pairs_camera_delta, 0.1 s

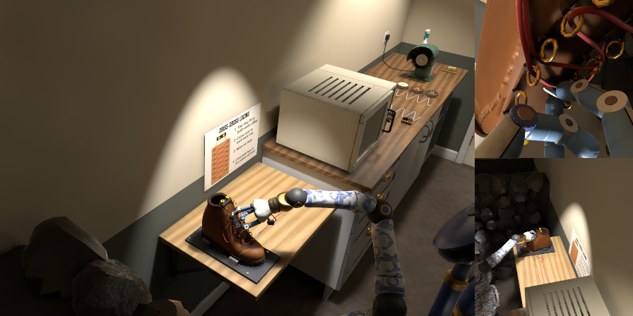R -11 234 1599, -91 35 23, -14 27 -95, 17, tips 0 28 101, 10 6 146, -8 5 146. Base. Camera 2038, 5 -84 -54

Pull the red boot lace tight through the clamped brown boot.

position x=+1 y=+0 z=+1 grip=-4 thumb thumb_x=+0 thumb_y=+0 thumb_z=+0 index index_x=-2 index_y=+0 index_z=-1 middle middle_x=+5 middle_y=+0 middle_z=-2 | base forward=+0 left=+0 turn_left=+0.0
